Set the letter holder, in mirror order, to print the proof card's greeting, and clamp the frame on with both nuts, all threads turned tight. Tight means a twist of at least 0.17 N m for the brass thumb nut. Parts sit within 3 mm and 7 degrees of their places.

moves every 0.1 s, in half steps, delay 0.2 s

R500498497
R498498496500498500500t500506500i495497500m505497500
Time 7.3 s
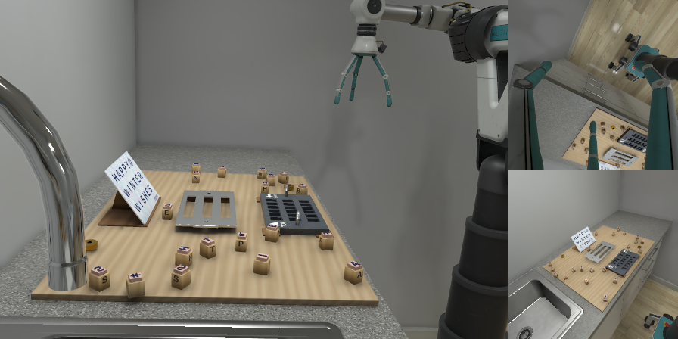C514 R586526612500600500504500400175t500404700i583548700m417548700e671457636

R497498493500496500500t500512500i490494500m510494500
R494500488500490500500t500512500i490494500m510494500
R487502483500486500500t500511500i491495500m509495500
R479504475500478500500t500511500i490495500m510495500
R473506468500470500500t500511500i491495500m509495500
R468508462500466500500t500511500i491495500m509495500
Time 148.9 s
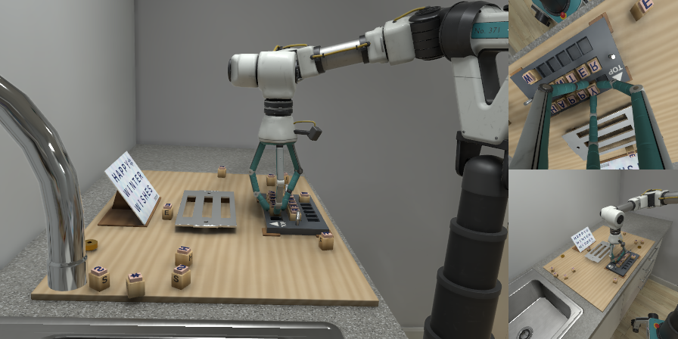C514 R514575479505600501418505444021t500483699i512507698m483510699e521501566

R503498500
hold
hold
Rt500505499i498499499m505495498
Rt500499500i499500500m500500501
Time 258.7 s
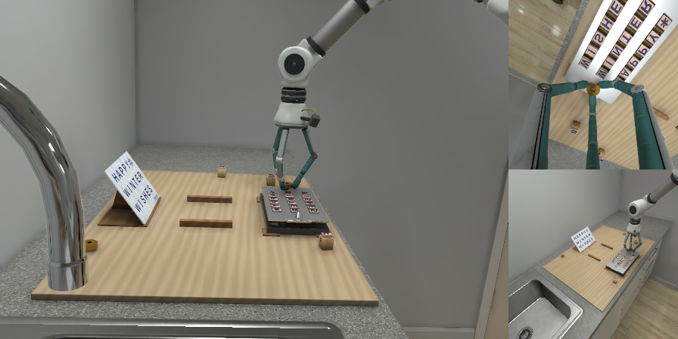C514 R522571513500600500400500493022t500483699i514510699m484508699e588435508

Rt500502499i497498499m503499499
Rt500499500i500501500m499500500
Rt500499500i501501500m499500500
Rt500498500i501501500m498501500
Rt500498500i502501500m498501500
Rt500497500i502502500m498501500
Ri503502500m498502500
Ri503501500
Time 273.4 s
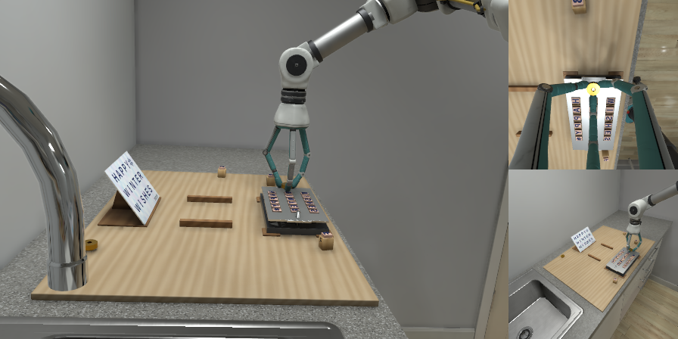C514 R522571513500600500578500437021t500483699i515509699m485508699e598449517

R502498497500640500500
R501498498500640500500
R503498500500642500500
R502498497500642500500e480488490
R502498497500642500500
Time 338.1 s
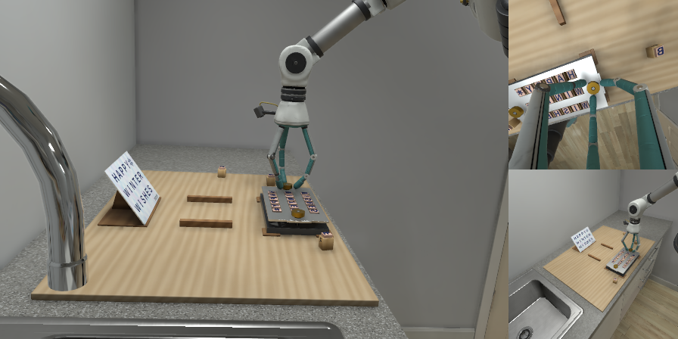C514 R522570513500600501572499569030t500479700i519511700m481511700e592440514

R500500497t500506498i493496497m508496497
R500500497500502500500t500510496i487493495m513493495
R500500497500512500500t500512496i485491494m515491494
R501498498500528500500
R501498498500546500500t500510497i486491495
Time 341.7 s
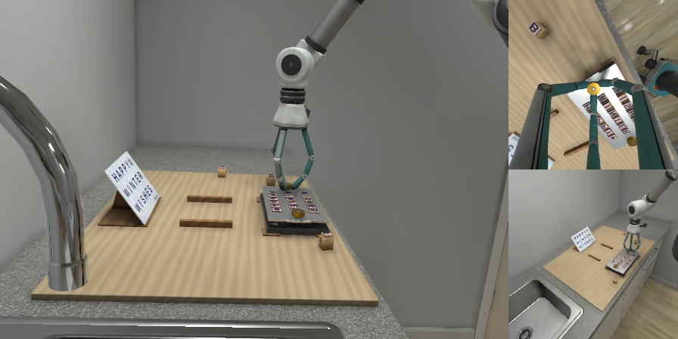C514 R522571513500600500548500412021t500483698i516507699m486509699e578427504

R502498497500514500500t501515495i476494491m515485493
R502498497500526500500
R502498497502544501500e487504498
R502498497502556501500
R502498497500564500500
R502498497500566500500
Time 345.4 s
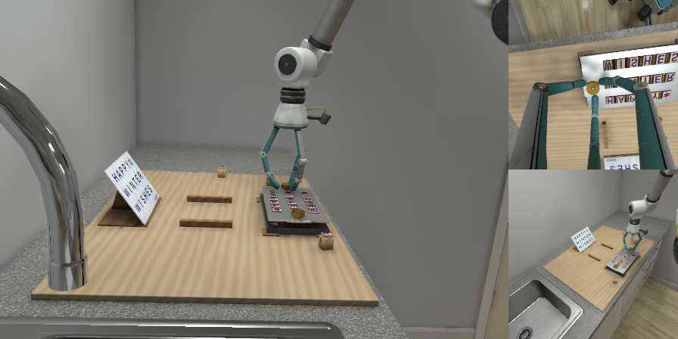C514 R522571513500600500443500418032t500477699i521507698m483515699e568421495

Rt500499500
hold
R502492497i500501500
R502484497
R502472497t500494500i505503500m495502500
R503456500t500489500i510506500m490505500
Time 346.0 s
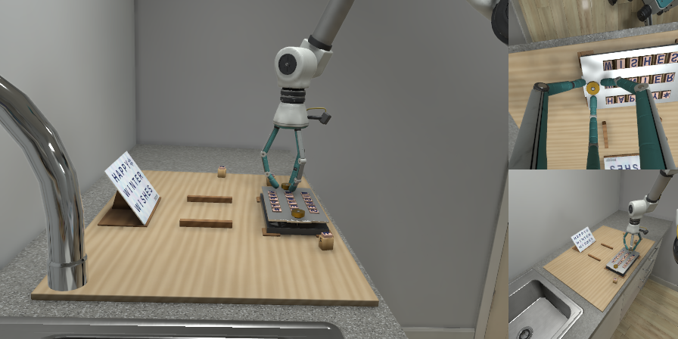C514 R522571513500600500443500418035t500476699i521512699m479513700e569421495

R503442500t500487500i512507500m488507500
R501428498
R501420498t500496500e530466482
R500412497e534464480
R502412497
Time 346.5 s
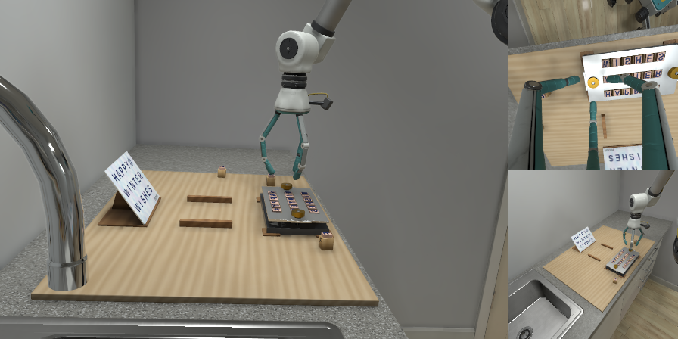C514 R522559513500600500443500418064t500462699i534519699m467519700e573413491

R502412497
R502418497
R502426497
R501438498
R501454498
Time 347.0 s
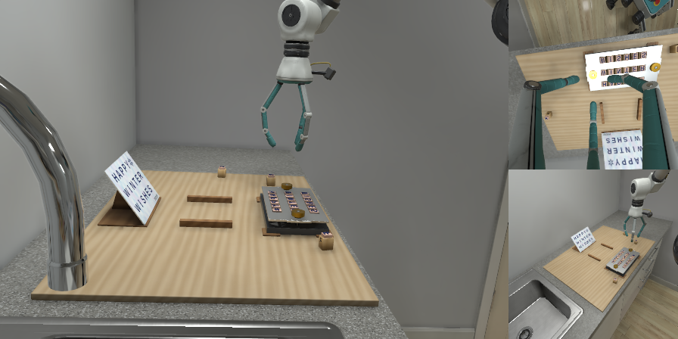C514 R522544513500600500443500418065t500461699i534519699m466520700e580406486

R501470498
hold
R501492498
hold
hold
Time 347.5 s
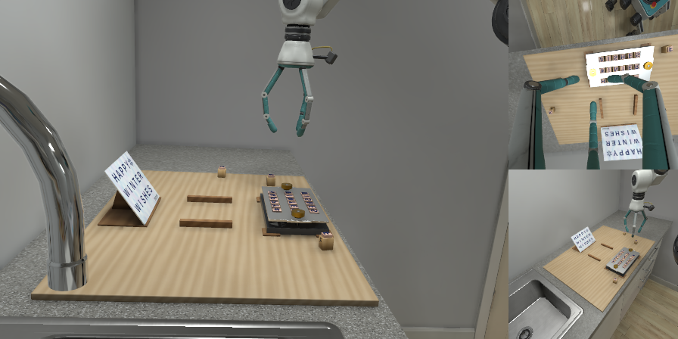C514 R522536513500600500443500418065t500461699i534519699m466520700e584402483

hold
hold
hold
hold
hold
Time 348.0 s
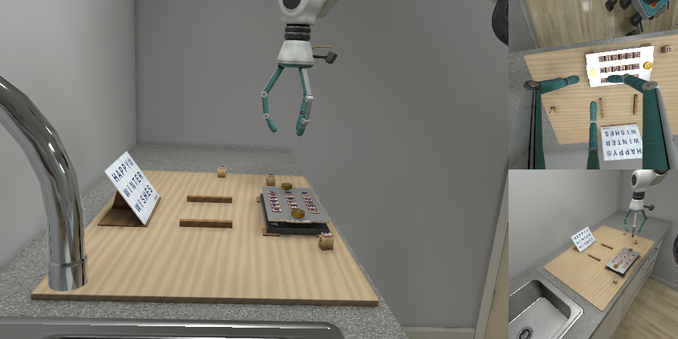C514 R522536513500600500443500418065t500461699i534519699m466520700e584402483

hold
hold
hold
hold
hold
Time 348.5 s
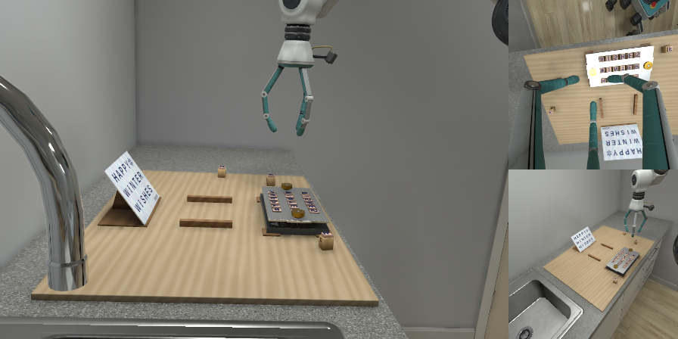C514 R522536513500600500443500418065t500461699i534519699m466520700e584402483

done
